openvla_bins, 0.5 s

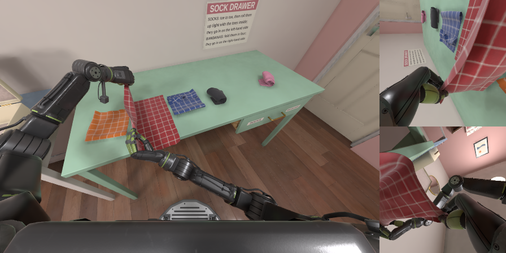R -200 22 465, -42 -90 14, -86 34 -37, 0, tips 16 49 123, 22 56 127, 4 51 126, -13 47 122, -27 49 110. L -327 -228 661, -35 -13 93, -92 22 -32, 0, tips 15 -43 125, 23 -54 127, 4 -49 124, -13 -47 122, -27 -49 110. Base. Head 0 52. Camera 720, 0 -61 -79

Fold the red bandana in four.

152 132 152 115 121 133 0 128 128 128 128 128 128 128 128 128 128 128 128 128 128 128 152 131 152 118 113 137 0 128 128 128 128 128 128 128 128 128 128 128 128 128 128 128 128 128 128 128 128
